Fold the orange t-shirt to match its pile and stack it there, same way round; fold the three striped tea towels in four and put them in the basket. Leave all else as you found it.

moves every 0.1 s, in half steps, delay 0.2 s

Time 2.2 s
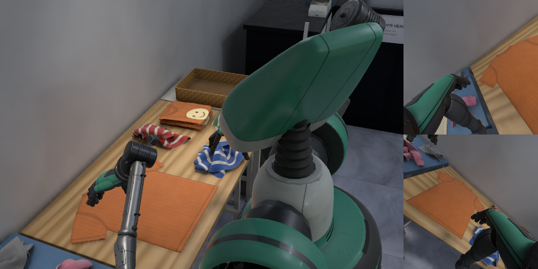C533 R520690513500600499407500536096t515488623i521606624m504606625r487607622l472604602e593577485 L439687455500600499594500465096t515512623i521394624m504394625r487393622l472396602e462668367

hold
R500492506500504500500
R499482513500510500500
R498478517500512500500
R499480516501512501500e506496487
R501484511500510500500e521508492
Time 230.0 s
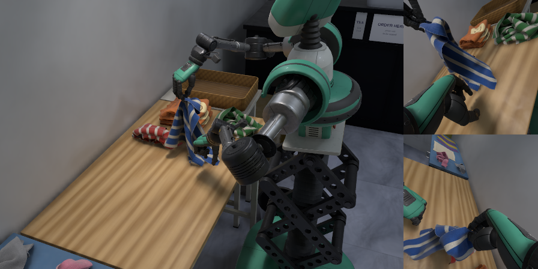C533 R484680593500600500413500451000t513550620i520560626m502554625r488550622l472551609e558660664 L505725556500600501558501419019t515477624i515430625m506456574r490460566l479461560e523655455

L514522550500488500500t500492498i500510498m500500499r500500499l500499498
L511526542t500499500i500501500m501500500r499500500l500500499
L506526529t500493499i500507499r500500499l500500499
L503522521t499502501i499497501m500500501r500500501l500500501
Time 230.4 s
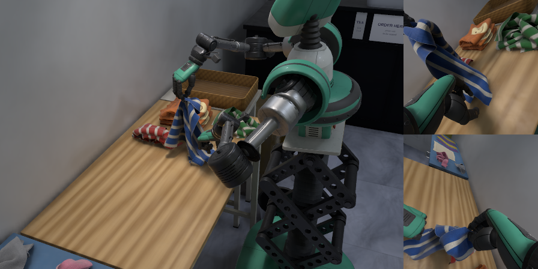C533 R484680593500600500413500451000t513550620i520560626m502554625r488550622l472551609e558660664 L508729568500600500566500425012t515473624i516435625m506456574r490460566l479461559e516665466

L502514513t500502501
L502506504
Li500498500
hold
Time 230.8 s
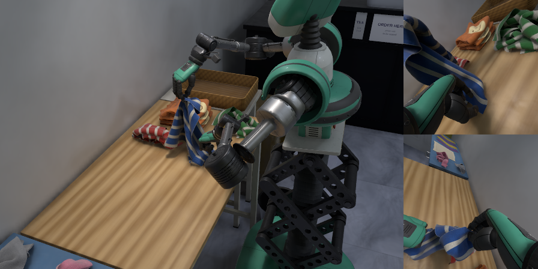C533 R484680593500600500413500451000t513550620i520560626m502554625r488550622l472551609e558660664 L508733572500600500566500425013t515473625i515434625m506456574r490460566l479461560e515669469

hold
L500504500
L500508500
L500514500
L500518500
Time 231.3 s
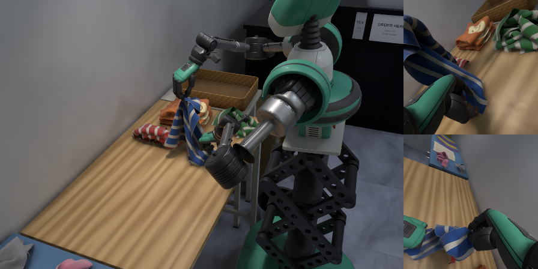C533 R484680593500600500413500451000t513550620i520560626m502554625r488550622l472551609e558660664 L508734572500600500566500424014t515474625i515433625m506456575r490460567l479461560e516669469

L500518500
L500516500
L500512500
L500508500
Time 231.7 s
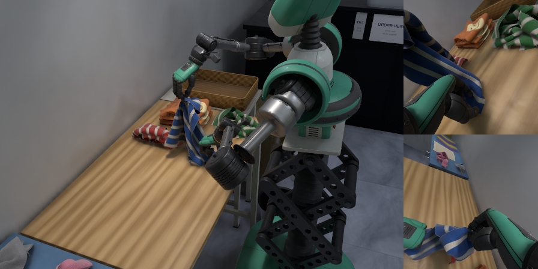C533 R484680593500600500413500451000t513550620i520560626m502554625r488550622l472551609e558660664 L508737572500600500566500424014t515474625i515433625m506456575r490460567l479461560e516670470

L500504500
hold
hold
hold
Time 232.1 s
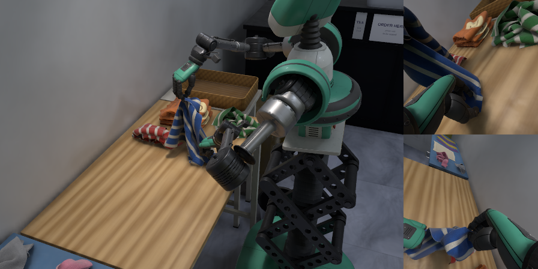C533 R484680593500600500413500451000t513550620i520560626m502554625r488550622l472551609e558660664 L508739572500600501566500424014t515474625i515433625m506456575r490460567l479461560e516671470

hold
L500502500
L500506500
L500506500
L501508499
L501506499
hold
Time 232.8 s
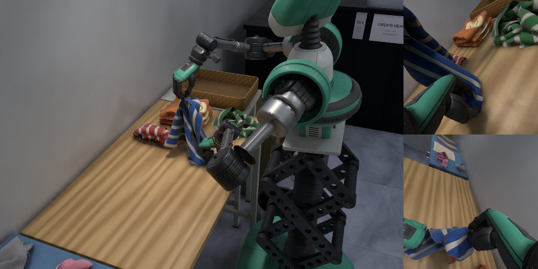C533 R484680593500600500413500451000t513550620i520560626m502554625r488550622l472551609e558660664 L508739572500600501565501424014t515474625i515433625m506456575r490460567l479461560e516671470

hold
Lt500495499i500503499r500500499
Lt501487497i501511497m500500498r500500498l500500498
L500504500t502480494i503518495m500500497r500500497
Lt502478492i503520493m500500497r500500497l501500497
L500502500t503476489i504522490m500500497r500500497
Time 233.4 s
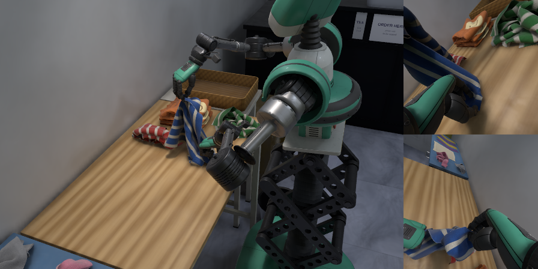C533 R484680593500600500413500451000t513550620i520560626m502554625r488550622l472551609e558660664 L508740572500600500566500424000t516460621i517445622m506456572r490460564l479461558e516671470

L500502500t502480491i503518491m500500497r500500497l501499497
L500504500t502482493i503516493m500500497r500500497
L500506500t502485495i502514495m500500497r500500497l500500498
Lt500489496i500511496m500500497r500500497l500500498
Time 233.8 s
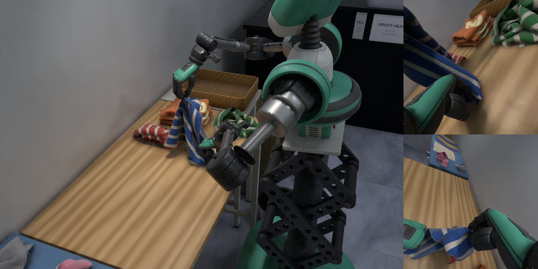C533 R484679593500600500413500451000t513550620i520560626m502554625r488550622l472551609e558660664 L508740572500600501566501424000t517460621i518445622m506456569r490460561l479460555e517671470

Lt500493498i500507498m500500497l500500498
R499500501 Lm500500497r500499497l500499498
Lt501494499i501506499m500500497l500499498
L498506496t502486495i503514495m500499498
